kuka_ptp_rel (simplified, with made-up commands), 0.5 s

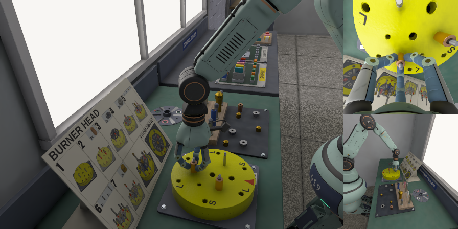R joints 5 24 109 1 39 -71, 451 -45 932, 0 0 -100, 42 91 0, 16, tips 0 -16 146, 14 8 145, -15 7 146. Torso joints 282. Base. Camera 542 529 1448, -5 -86 -51, -99 9 -5

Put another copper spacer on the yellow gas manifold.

GRIP(37.3)
SET_thumb({thumb_x 0.0, thumb_y -12.8, thumb_z 0.8})
SET_index({index_x 10.7, index_y 5.9, index_z 1.7})
SET_middle({middle_x -11.2, middle_y 6.9, middle_z 1.4})
